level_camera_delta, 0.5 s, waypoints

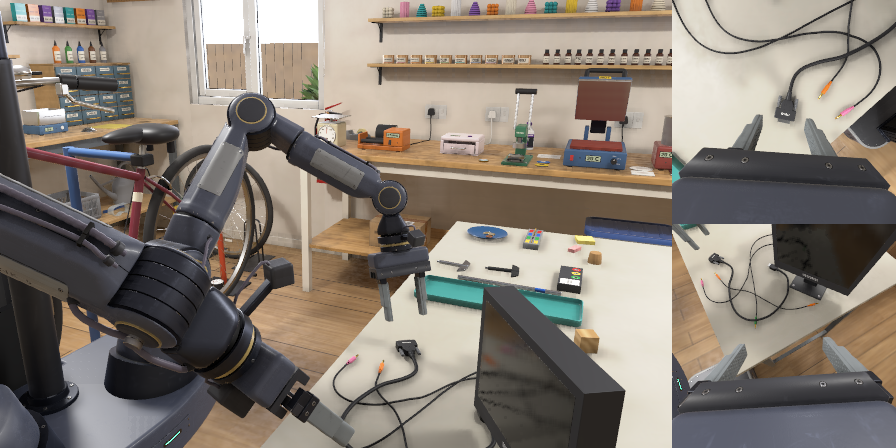R -32 371 522, 54 76 36, 62 -7 -78, 110. L 135 481 983, 14 95 -28, -96 6 -28, 60. Camera 1358, 0 29 96, 100 0 0

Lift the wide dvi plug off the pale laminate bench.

R536524499485496493500 L504529494519513511500
